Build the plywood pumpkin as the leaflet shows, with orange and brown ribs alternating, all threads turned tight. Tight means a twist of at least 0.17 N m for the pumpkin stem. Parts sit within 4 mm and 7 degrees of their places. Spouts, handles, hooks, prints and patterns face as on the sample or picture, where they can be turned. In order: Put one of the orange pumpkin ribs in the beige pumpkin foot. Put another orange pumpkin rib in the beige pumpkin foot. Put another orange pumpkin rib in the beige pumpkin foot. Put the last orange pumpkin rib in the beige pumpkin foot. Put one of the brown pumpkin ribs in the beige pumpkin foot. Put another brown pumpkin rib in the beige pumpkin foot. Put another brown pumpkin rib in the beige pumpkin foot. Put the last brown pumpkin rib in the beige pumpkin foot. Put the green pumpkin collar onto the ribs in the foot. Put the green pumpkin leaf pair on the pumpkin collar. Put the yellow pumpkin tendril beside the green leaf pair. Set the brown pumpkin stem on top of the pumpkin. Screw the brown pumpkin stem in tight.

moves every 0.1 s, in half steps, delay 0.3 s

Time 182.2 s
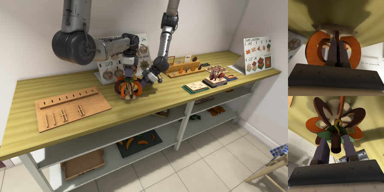C536 R488603443500600500508500600035e448543373 L504625449436574480530500405004e546544524

R500500500500448500500
R501500501500484500500
R500500500
hold
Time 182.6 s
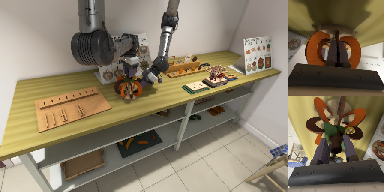C536 R488603443500600500435500576035e466541366 L504625449436574480530500404004e546544524

R500500500500502500492
hold
hold
R500500500500500500492
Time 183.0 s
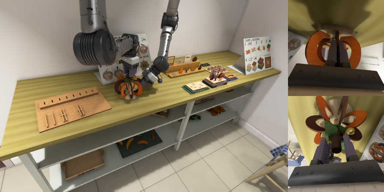C536 R488603443500600500429500571035e467541366 L504625449436574480530500405004e546544524

R500500500500500500492
R500500500500500500492
hold
R500500500500500500492
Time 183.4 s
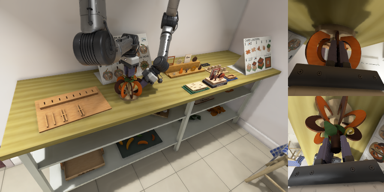C536 R488603443500600500430500571023e467541366 L504625449436574480530500405004e546544524

R500500500500516500500e494502500
R500500500500552500500
R500500500501584501500
R499500501501598501500e422510528
R499500501500598500500
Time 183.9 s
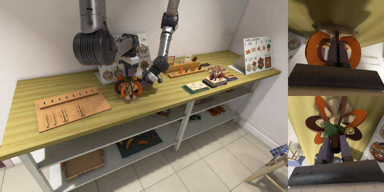C536 R488603443500600500431500572021e467541366 L504625449436574480530500405004e546544524

R500500500500598500500
R500500500500598500500e433504537
R500498500501598499500
R500498500501598499500
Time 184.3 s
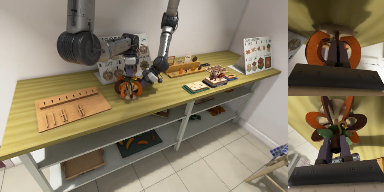C536 R488603443500600500485500599021e451543372 L504625449436574480530500404004e547544524

R500500500500598500500e444500546
R501500501500598500500
R501500501500598500500e451496550
R500500500501598499500
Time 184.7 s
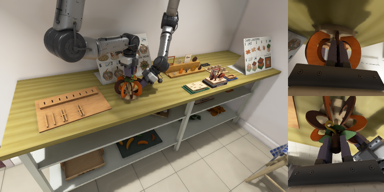C536 R488603443500600500562500578022e437544381 L504625449436574480530500404004e546544524

R500500500501598499500e455492555
R500500500500598500500
R501498499500598500500e462490562
R500500500500582500500
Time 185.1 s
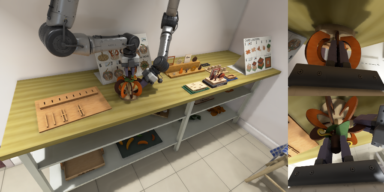C536 R488603443500600500599500517022e426543392 L504625449436574480530500404004e547544524

R501500501500544500500
R501500501500514500500
hold
hold
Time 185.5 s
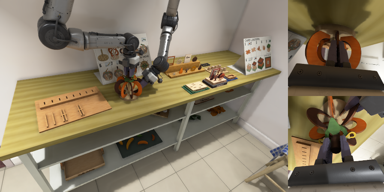C536 R488603443500600500590500455022e418541404 L504625449436574480530500405004e546544524

R500500500499500499513
hold
hold
R501500499500498500500
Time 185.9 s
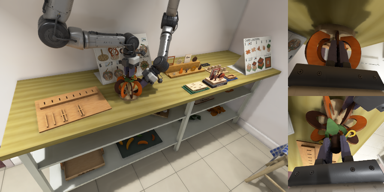C536 R488603443500600500583500445022e417540406 L504625449436574480530500405004e546544524

hold
hold
hold
hold
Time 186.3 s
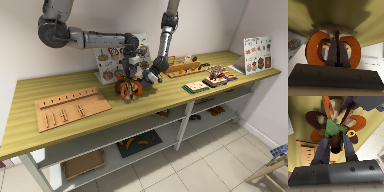C536 R488603443500600500584500445035e417540406 L504625449436574480530500405004e546544524

R500500500500454500500e518506464
R500500500500408500500
R500500497500388500500e545512425
R499500501500386500500
R500500500500388500500e555508430
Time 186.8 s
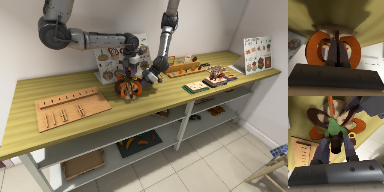C536 R488603443500600500594500465035e419541403 L504625449436574480530500405004e546544524

R500500500501388501500
R501500499501388501500e562504440
R500500500500388500500
R500500500500388500500e570500446
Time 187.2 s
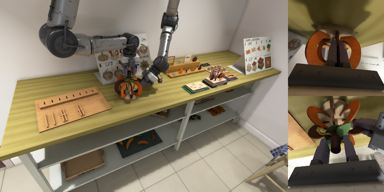C536 R488603443500600500588500547035e429543388 L504625449436574480530500405004e546544524

R500500500500388500500
R503500500500388500500e583494454
R500500500501388501500
R501500499500388500500e589488464
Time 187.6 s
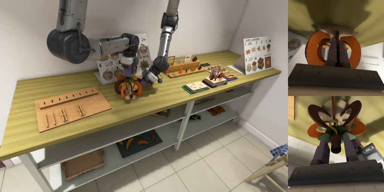C536 R488603443500600500525500597035e443544376 L504625449436574480530500405004e546544524

R500500500500396500500
R500500500500434500500
hold
hold
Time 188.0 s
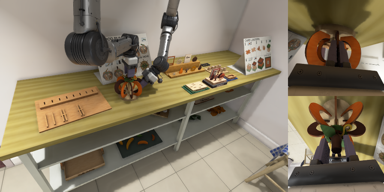C536 R488603443501600500445500583035e461542367 L504625449436574480530500404004e546544524

R500500500499500501500
hold
hold
R500500500500502500492
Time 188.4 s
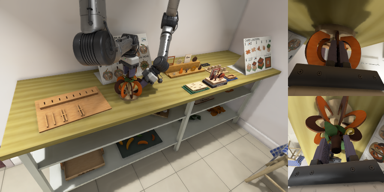C536 R488603443500600500430500571035e467541365 L504625449436574480530500405004e546544524

hold
hold
hold
R500500500500500500492
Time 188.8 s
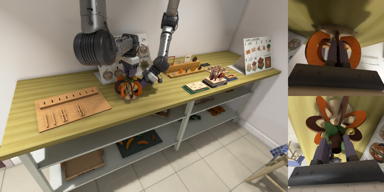C536 R488603443500600499430500571035e468541366 L504625449436574480530500405004e546544524

hold
R500500500500500500492
hold
R500500500501506501492
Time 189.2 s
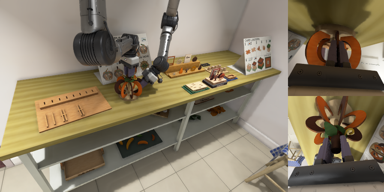C536 R488603443500600499430500571022e467541366 L504625449436574480530500405004e546544524

R501500501501540501500e470504506
R501500501501578499500
R499500501501596499500e423512525
R500500500500598500500
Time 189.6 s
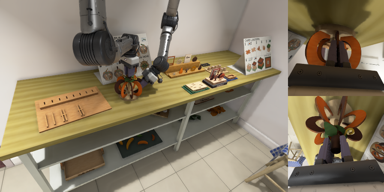C536 R488603443500600500434500575021e467541366 L504625449436574480530500405004e546544524

R501500501501598501500
R500500500501598499500e431502537
R500500500501598499500
R500500500500598500500e440500541
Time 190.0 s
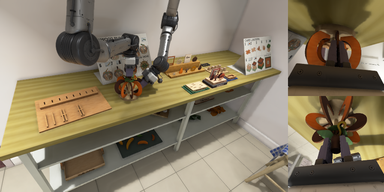C536 R488603443500600500488500599021e452543371 L504625449436574480530500405004e547544524

R500500500500598500500
R500500500501598499500
R500500500501598499500e450496549
R501500499500592500500
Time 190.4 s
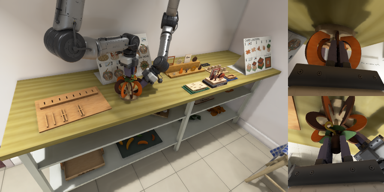C536 R488603443500600500565501576021e438544380 L504625449436574480530500405004e547544524

R501500499500570500500
R500500500499546499500
R500500500499534499500e487498518
R501500499500532500500
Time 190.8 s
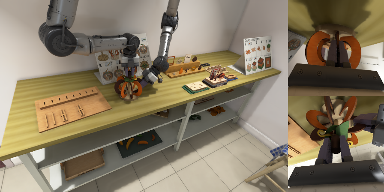C536 R488603443499600500599501517021e427543391 L504624449436574480530500405004e546544524

R501498499500532500500
R501500499499532499500
R500500500499532499500
R500500500500532500500e489496518
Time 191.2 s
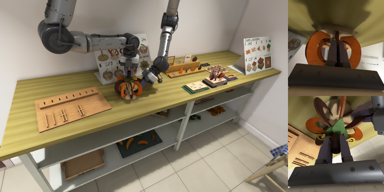C536 R488603443499600500600501490021e423542396 L504625449436574480530500405004e546544524

R501500499500534500500
R501500499500534500500
R500500500499532499500
R500500500499530499500
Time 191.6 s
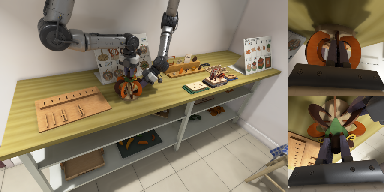C536 R488603443499600500594501466021e420541400 L504625448436574480530500405004e546544524

R500500500500518500500
Re500500497
hold
hold
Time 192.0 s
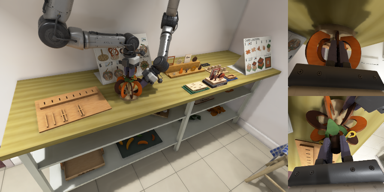C536 R488603443500600500584500446021e417540406 L504625449436574480530500405004e546544524

R500500500499500499514
hold
hold
hold
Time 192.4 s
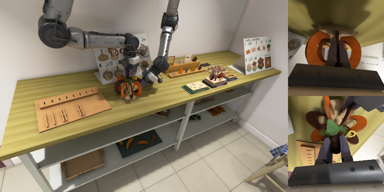C536 R488603443500600500584500445021e418540405 L504625449436574480530500405004e546544524

hold
hold
R500500500500454500500
R500500500500408500500e535512438
R501500499500388500500
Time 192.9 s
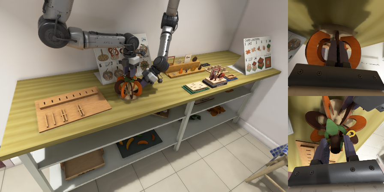C536 R488603443500600500584500445035e417540405 L504625449436574480530500405004e546544524

R500500500501386501500e551512428
R499500501501388501500
R501500499500388500500e558506436
R500500500500388500500
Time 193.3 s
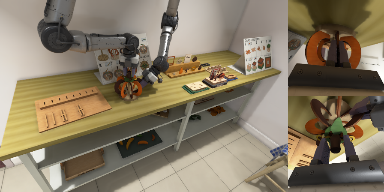C536 R488603443500600499600500496035e423542396 L504625449436574480530500404004e546544524

R501500499500388500500e569500442
R500500500501388501500
R501500499500388500500e576498449
R501500501500388500500
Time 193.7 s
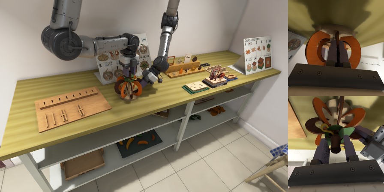C536 R488603443500600500570500572035e435544382 L504625449436574480530500404004e546544524

R500500500500388500500e585492460
R500500500501388501500
R501500499501396501500
R500500500500434500500
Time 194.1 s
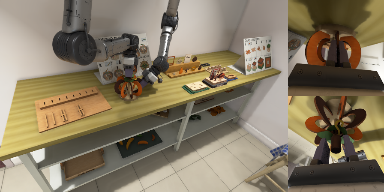C536 R488603443501600500494500600035e451543372 L504625449436574480530500404004e547544524

R500500500500476500500
hold
hold
R500500500500500500492
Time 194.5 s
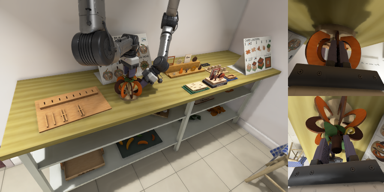C536 R488603443500600500431500572035e467541366 L504625449436574480530500404004e546544524

hold
hold
hold
R500500500500500500492
R500500500500500500492
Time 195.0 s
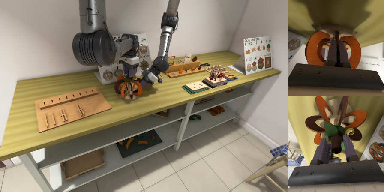C536 R488603443500600500429500571035e467541366 L504625449436574480530500405004e546544524

R500500500500500500492
hold
R500500500500508500492e501500501
R500498500500542500500e473504509
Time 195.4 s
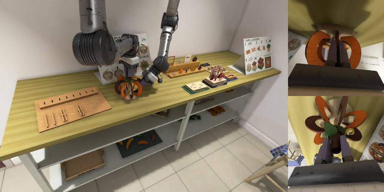C536 R488603443500600500430500571022e467541366 L504625449436574480530500405004e546544524

R501498501500578500500
R499500501500594500500
R499500501500594500500e427510530
R500500500500570500500
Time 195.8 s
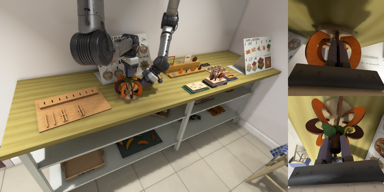C536 R488603443500600500446500584022e465541366 L504624448436574480530500405004e546544524

R501498499500546500500
R501498499500534500500
R500500500500532500500
R500500500500532500500
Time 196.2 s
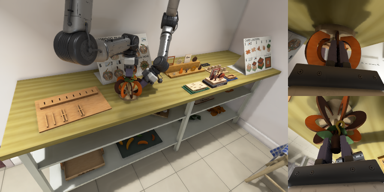C536 R488603443500600500502500600022e450543372 L504625449436574480530500405004e546544524

R500498500500538500500e480500513
R500498500500560500500
R501500501500584500500
R499500501500594500500e444500546
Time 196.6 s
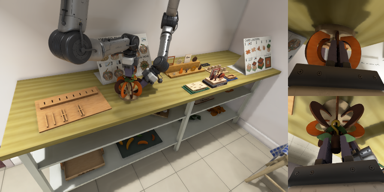C536 R488603443500600500527500596022e445544375 L504625449436574480530500405004e546544524

R499498501500598500500
R501498499500598500500e450496549
R500498500500594500500
R500500500499570499500
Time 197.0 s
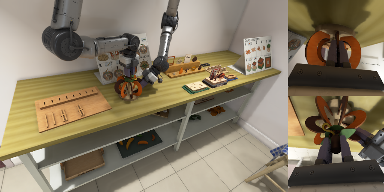C536 R488603443500600500578500563022e435544383 L504625449436574480530500405004e547544524

R500500500499546499500e479496525
R500498500500534500500
R501498499500532500500
R501498501500532500500
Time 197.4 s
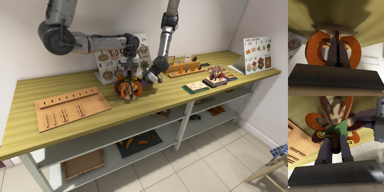C536 R488603443500600500600500509022e425543393 L504625449436574480530500405004e547544524

R501498501500538500500
R500498500500560500500e477494534
R500498500499576499500
R500498500499554499500
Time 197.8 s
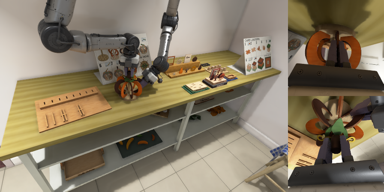C536 R488603443499600500599501484022e422542397 L504625449436574480530500405004e546544524

hold
R501498499501504499500
hold
hold
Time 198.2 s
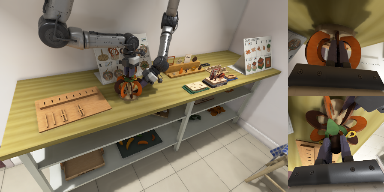C536 R488603443500600500584500445022e417540406 L504624449436574480530500405004e547544524

hold
hold
hold
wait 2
R500496500499500499513
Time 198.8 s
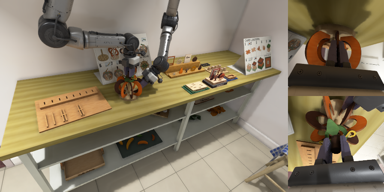C536 R488603443500600500583500445022e417540406 L504624449436574480530500405004e547544524

hold
hold
hold
hold
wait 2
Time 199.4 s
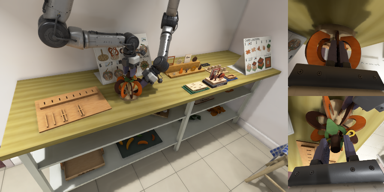C536 R488602443500600500583500445035e417540406 L504625449436574480530500405004e546544524

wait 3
R500502500
hold
R501502499
hold
hold
R500500500500452500500e520508463
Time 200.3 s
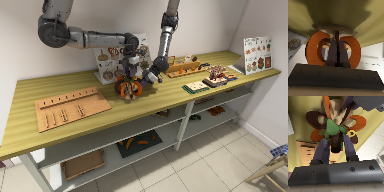C536 R488603443500600500583500445035e417540406 L504625449436574480530500404004e546544524

R500500500500406500500
R500500497500388500500e547512424
R499500501501388501500
R499500499500388500500e554508431
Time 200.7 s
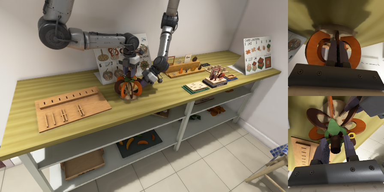C536 R488603443500600500594499466035e419541403 L504625449436574480530500405004e547544524

R500500500500388500500
R500500500500386500500e562504440
R500500500501388501500
R499500499500388500500e570500446
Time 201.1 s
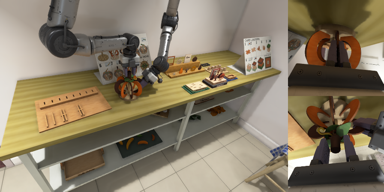C536 R488603443501600500589500546035e429543388 L504625449436574480530500405004e546544524

R500500500500388500500
R501500501500388500500e581494455
R500500500500388500500
R501500499499388501500e591488465
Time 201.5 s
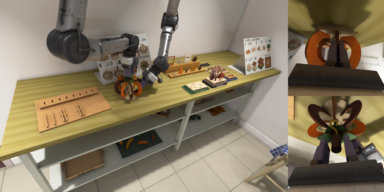C536 R488603443501600500524500597035e443544376 L504625449436574480530500404004e546544524

R500500500500396503500
R501500501501434501500
R499500501500476500500
R499500501500496500500
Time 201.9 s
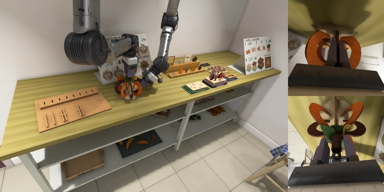C536 R488603443500600500445501583035e460542368 L504625449436574480530500404004e546544524

R500500500
R501500499500502500492
hold
hold
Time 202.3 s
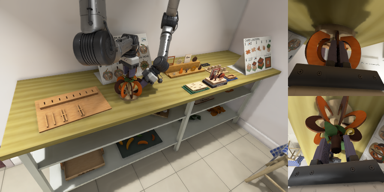C536 R488603443500600500429500571035e467541366 L504625449436574480530500405004e546544524

R500500500500500500492
R500500500500500500492
R500500500500500500492
hold
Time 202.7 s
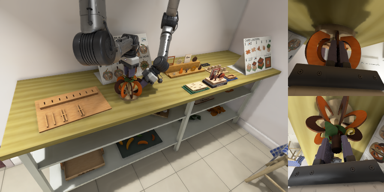C536 R488603443500600500430500571024e467541366 L504625448436574480530500405004e546544524

R500500500500500500492
R500500500500506500500
R500498500500540500500e471506507
R500498500500578500500
R500498500500596500500
